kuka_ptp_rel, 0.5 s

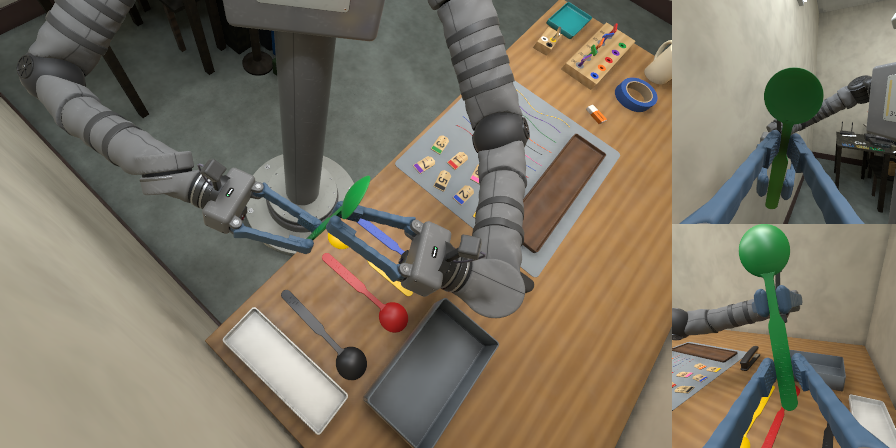R joints 47 39 -60 108 108 -23 -45, 551 45 234, 33 94 -10, 94 -31 14, 22. L joints 52 30 -37 69 -70 108 -120, 553 88 314, -32 -94 13, -94 30 -14, 10. Camera 760 47 787, -39 7 -92, -4 99 9

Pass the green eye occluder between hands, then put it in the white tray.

R: PTP_REL {A1 -0.16, A2 -0.06, A3 0.14, A4 -0.02, A5 0.02, A6 -0.02, A7 -0.33}
R: GRIP(0.2)
L: PTP_REL {A1 -0.01, A2 -0.01, A3 0.01, A4 0.01, A5 -0.01, A6 -0.02, A7 -0.06}
L: GRIP(39.6)
